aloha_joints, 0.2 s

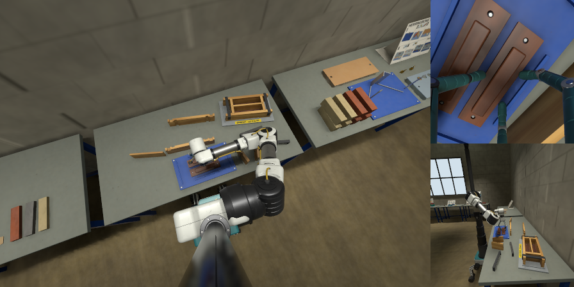R joints 51 32 -93 126 45 -91 88, 374 -19 26, 8 0 -100, 99 11 7, 63, tips 0 -38 199, 33 19 199, -33 19 200. Torso joints 518. Base. Camera 29 -22 1155, 35 -10 -93, -28 -96 0
[0.886, 0.556, -1.615, 2.192, 0.784, -1.592, 1.529, 0.36, 0.000, -0.038, 0.199, 0.033, 0.019, 0.199, -0.033, 0.019, 0.200, 0.518, 0.000, 0.000, 0.000]

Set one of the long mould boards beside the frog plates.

[0.900, 0.557, -1.600, 2.218, 0.807, -1.617, 1.539, 0.36, 0.000, -0.037, 0.199, 0.033, 0.018, 0.199, -0.032, 0.019, 0.201, 0.518, 0.000, 0.000, 0.000]
